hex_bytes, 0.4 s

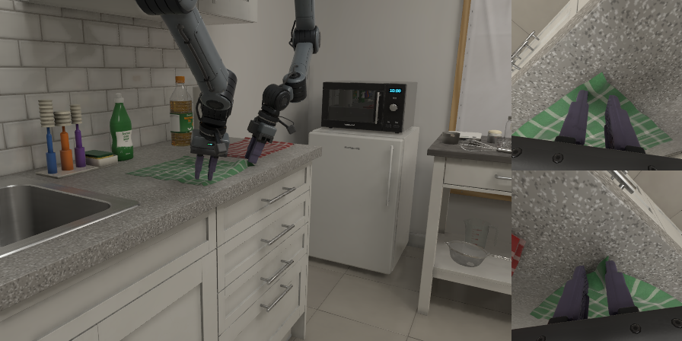R -12 281 1332, -37 93 3, 31 16 -94, 24. L -139 281 1108, -22 93 30, -97 -16 -21, 24. Base. Camera 1220, 0 24 97, 100 -1 0

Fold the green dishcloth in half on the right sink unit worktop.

7AA7D46747EB84C79D97B7B485667883A82788B987800800800
